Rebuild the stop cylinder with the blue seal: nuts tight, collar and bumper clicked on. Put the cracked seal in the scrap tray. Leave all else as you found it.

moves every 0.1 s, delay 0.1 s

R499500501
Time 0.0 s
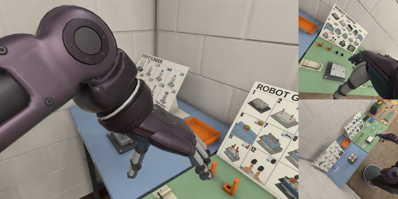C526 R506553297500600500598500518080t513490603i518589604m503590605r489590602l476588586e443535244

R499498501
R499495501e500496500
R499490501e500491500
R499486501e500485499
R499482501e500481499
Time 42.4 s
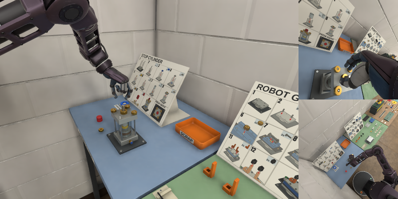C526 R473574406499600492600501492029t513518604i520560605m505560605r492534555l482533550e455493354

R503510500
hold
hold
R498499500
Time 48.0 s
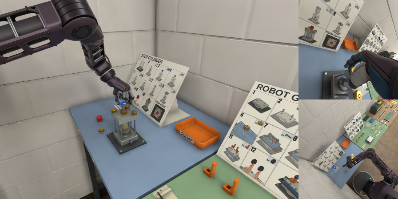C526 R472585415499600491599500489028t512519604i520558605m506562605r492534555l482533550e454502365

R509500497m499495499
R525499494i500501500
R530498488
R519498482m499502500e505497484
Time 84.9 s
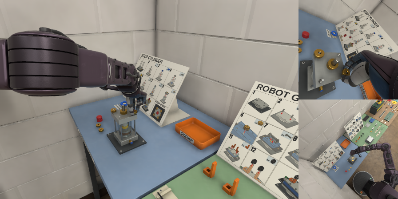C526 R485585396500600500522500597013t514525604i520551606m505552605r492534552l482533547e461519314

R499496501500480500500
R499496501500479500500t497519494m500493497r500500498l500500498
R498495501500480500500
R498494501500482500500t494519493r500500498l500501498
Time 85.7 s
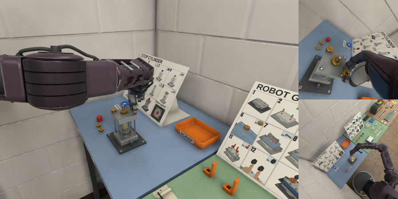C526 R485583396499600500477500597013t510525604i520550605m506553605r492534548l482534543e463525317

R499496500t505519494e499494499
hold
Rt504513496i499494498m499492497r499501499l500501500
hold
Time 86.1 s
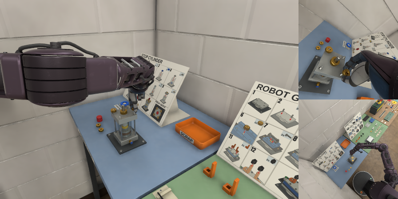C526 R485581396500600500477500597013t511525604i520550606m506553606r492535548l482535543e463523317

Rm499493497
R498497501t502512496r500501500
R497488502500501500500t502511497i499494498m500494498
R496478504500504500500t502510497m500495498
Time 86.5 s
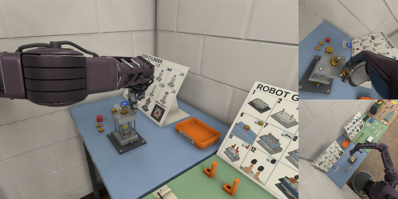C526 R485581396500600500477500597014t512525604i520550606m505552605r491536547l481535543e463523317

R490477509500510500500i499495498
R485483514499515499500
R481491517500519499500
R481496519500520500500
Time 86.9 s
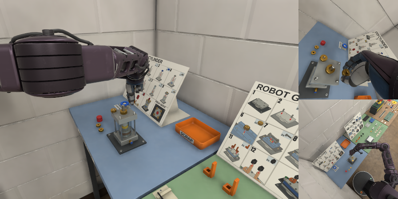C526 R482574399500600499489500599014t513524604i521550605m505552605r491536547l482535543e462518316

R480499519500520500500t501512497i498494498e499478510
R481499519500520500500t501513496m500494497e499477515
R480499518500520500500e499479517
R480500518500520500500
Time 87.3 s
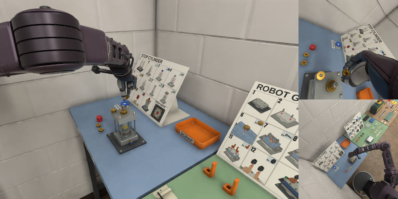C526 R475573406500600499515501599014t512525604i520551605m505552605r491536547l482535543e462510321

R481501518500520500500t501512497
R481502518501520500500
R481505519501520500500
R481509519500520500500
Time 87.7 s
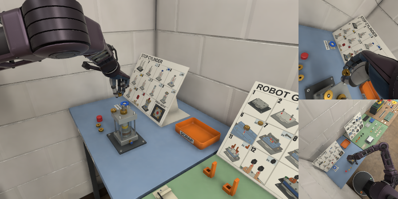C526 R468574413500600499541501591014t512524604i520551605m505552605r491536547l482535543e462506329

R481517519500520500500
R481527518501519500500e502517535
R486541513501515500500e502525530
R491551508500509500500
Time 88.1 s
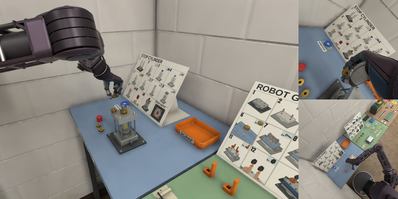C526 R460580420500600500564500577014t512524604i520551605m505552605r491536547l482535543e463511341

R495556503500504500500
R497557501
R498554499e498537508
R499548499
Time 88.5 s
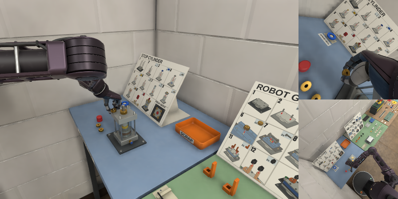C526 R458601422500600500570500571014t512524604i520551605m505552605r491536547l482535543e463526349

R499535500
R499523500
R499510501
hold
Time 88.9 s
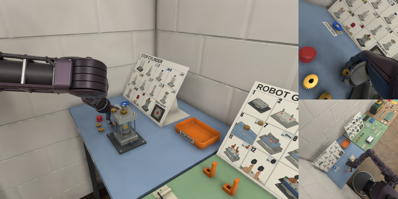C526 R458617422500600500570500571014t512524604i520550605m505552605r491536547l482535543e462537351

hold
hold
R499500500t501506498i500497499m500497499
Rt501500500i500500501m500499500
Rt500498500i500502500m500502500
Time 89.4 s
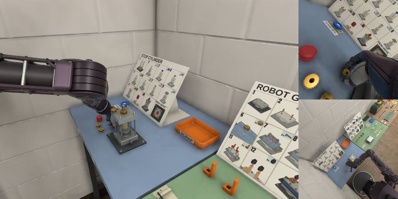C526 R458618422500600500570500571015t512524604i520550605m505552605r491536547l482535543e462538351

Rt500496500i500505500m500505500
Rt500494500i500510499m500508500r500500501l500500501
Rt500494500i500511499r500500503l500498504
Rt500495500i500510499r500498505l500499503
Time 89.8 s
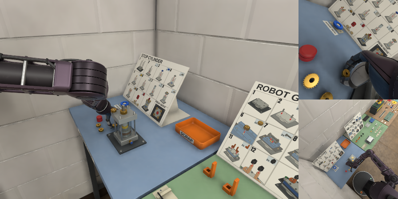C526 R458618422500600500570500571025t512519604i520557605m505558605r491536548l481535543e462538351

Ri500502500m500501500r500499503l501498504
Rr500498504l500500502
Rt500501500i500497501r500499504l501499504
R498494501t501506499i500501500m500498499
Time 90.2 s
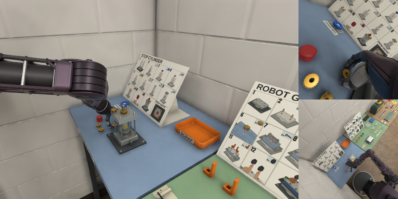C526 R458618422500600500570500571032t512516604i520561605m505560605r492534553l482534547e462538351

R498483501t501511499i500499500m500496499r500501500l501500500
R499467501t501514497i499497499m500494498r500500497l500500498e504474496
R499453500t500498501i500499500m500502501r500500501l500500501
R499445500t499493501r500500502l500500501
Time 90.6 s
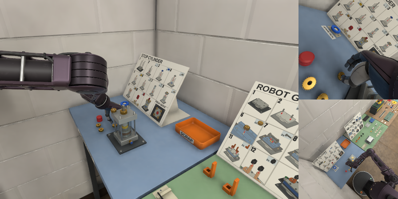C526 R458609422500600500570500571017t513527603i520560605m505556604r492534553l482533548e462533350

R498442500r500500502e501459491
R500441498499499500500l500500501e499456489
R501442494499496499500e497457484
R504450486498491498500
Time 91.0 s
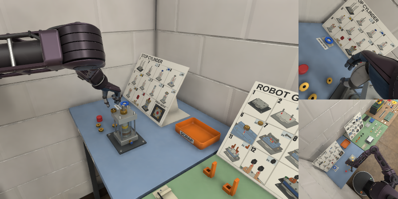C526 R458587421500600500570500572029t512519604i520560605m505560605r492534555l482533550e463517346

R507461477498485498500
R510476471498482498500
R511488469498481497500
R511498469498481497500
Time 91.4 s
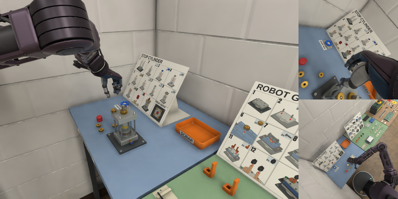C526 R462573412504600498554499584029t512518604i520560605m505560605r492534555l482533550e462506333

R510503470498481497500e494498463
R508510474498483498500e495504470
R505517483498489498500e499514480
R503518491499494499500e501517489
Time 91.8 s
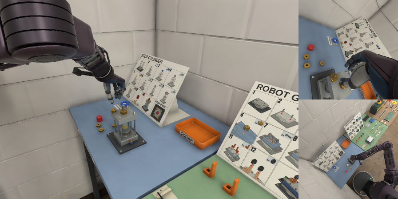C526 R466575401508600498532500595029t512518604i520560605m505560605r492534555l482533550e460506318

R501510497e501511495
hold
hold
hold
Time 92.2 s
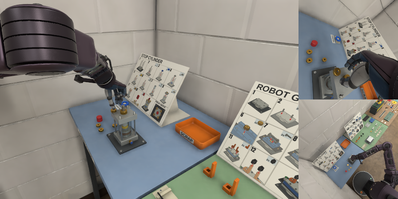C526 R467579399508600497529500596029t512518604i520560605m505560605r492534555l482533550e461510316

R499505501
R500511501
R500514501
R500513499
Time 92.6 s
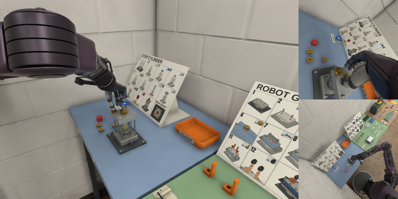C526 R467582399508600497529500596029t512518604i520560605m505560605r492534555l482533550e461512316

R499508490
R496503481
R488500486
R480500497i500498500
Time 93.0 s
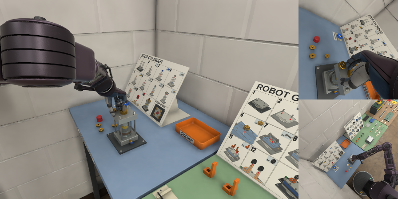C526 R467584395509600498529500596032t512518604i520564605m506563606r492534555l482533550e461514313

R474502505i501493500m499497499
R471502510i501489499
R483502522i501486499m501497499
R499501532499499501500i500490498m502490498e508496536
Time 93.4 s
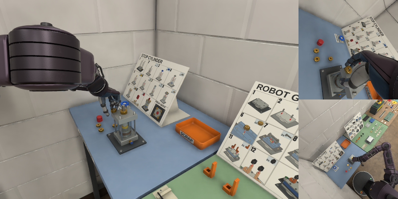C526 R460585398509600498529500596034t512518604i520561605m503568606r492534555l482533550e461516313

R515499525i500499500m501493499e505493525
R521499510i500502500m500499500e501494507
R521498496i500504501e498495494
R521498489t495503500
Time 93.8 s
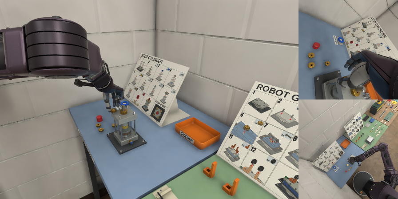C526 R464585405508600497529501596031t521515605i520558605m505559605r492534555l482533550e463515323

R513498477t491505500m500501500
R501499469t491510499
R485501477t496505499
R476501494t498501500
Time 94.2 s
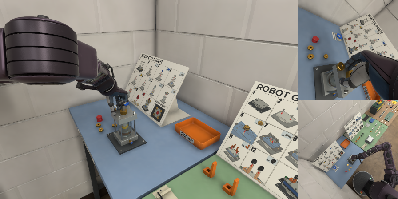C526 R468584396508600498529500596030t513519604i520560605m506563606r492534555l482533550e461514314

R473502505t500499500
R472502511i501491499
R484502521i501487499
R499501530m501491499e507497534
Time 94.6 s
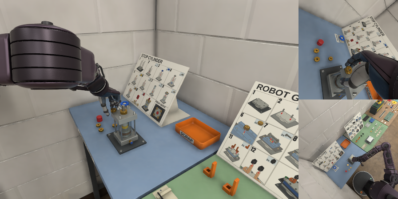C526 R460585398509600497529500596033t512519604i519562605m504567606r492534555l482533550e461516314

R514499524i500499500m501494499
R520498510i500502500m500499500
R521497497
R521498490
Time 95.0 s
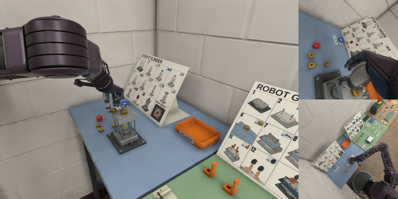C526 R464585405508600497529501596032t521514605i520559605m505559605r492534555l482533550e463514323

R512499477t492506500
R500500469t491510499
R485500477t496505499
R477500494t498501500
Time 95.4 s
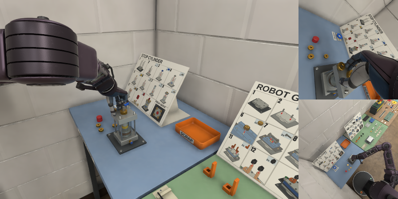C526 R468584396508600497529500596030t513519604i520560605m505562606r492534555l482533550e461514314

R473502505t500499500
R471502511i501491500
R483502521i501488499e506499526
R499501530i500493499m501492498
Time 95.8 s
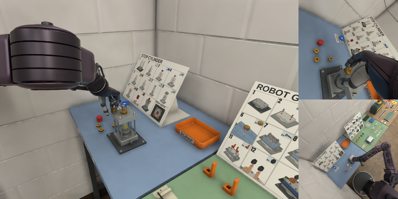C526 R460585398509600497529500596033t512519604i520561606m504567606r492534555l482533550e461516314

R515499524i500499500m501495499
R521499509i500502500m501499500
R521498496
R520498489t495503500m500501500
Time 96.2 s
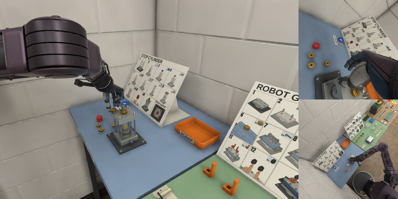C526 R464585405508600497529501596031t522516604i520559605m506559605r492534555l482533550e463514323

R512499477t489505500
R501500468t488509499
R486500477
R477500494t499501500
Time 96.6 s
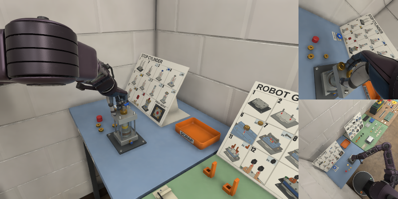C526 R468585396508600497529500596030t512519604i520561605m506563605r492534555l482533550e461514314

R473502505m499497500
R470502508t501499500i501492499e503502511
R476501505t501499500i501488499
Ri500491499m501491498
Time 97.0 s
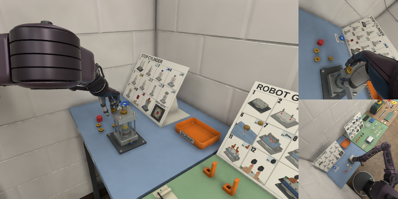C526 R460585397509600497529500596033t512519604i519562605m504569607r492534555l482533550e461516314

Ri501499500m501489497
Rm501490497
Rm500490497
Ri500502500m499490497
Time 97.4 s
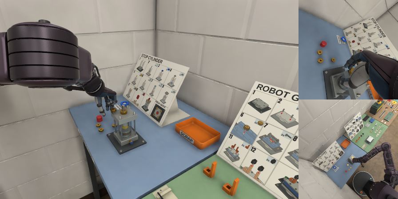C526 R458585397508600497529500596030t512518604i520559605m506563606r492534555l482533550e461516315

hold
Rm499492498
R503500507
R509500523m499494498
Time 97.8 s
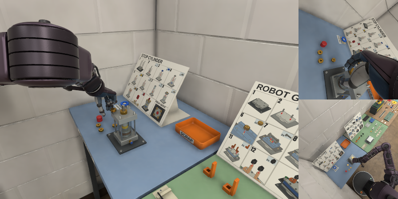C526 R458585397508600497528500596028t512518604i520560605m506559605r492534555l482533550e461516315

R516499529
R520498520m499500500
R520498504m500505502
R521497494m500506502
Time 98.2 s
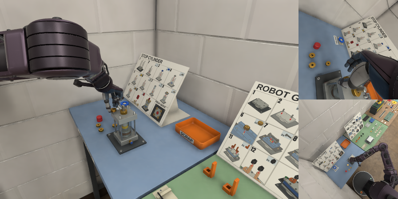C526 R463585405508600497529501596030t518514605i520560605m505554603r492534555l482533550e463515323

R518498485t495506500
R508499473t490509500e493496472
R493501471t492510499
R480500483t497502499
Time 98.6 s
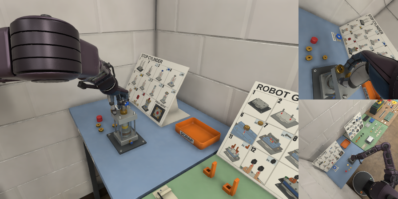C526 R468584397508600497529500596029t514518605i520560605m505560605r492534555l482533550e461514317

R475501499t500499500m500499500
R471502507i501494500m500499500
R476502515i501489500
R490502526i500488499
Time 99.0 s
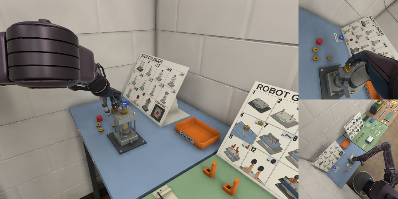C526 R461585397509600497530500596035t512519605i520564606m504568607r492534555l482533550e461515313

R507500529i500496500m501491499
R518499518i500501500m500497499
R521498504
R521498494m500501500e498493494
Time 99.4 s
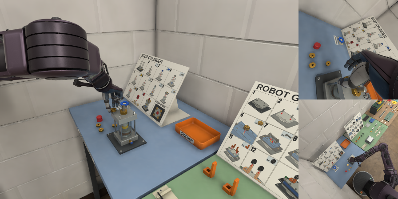C526 R463585405508600497529501596032t518514605i520559605m505559605r492534555l482533550e463515323

R517498485t494505499
R508499472t490508499
R494500471t492510498
R481501483t497502500
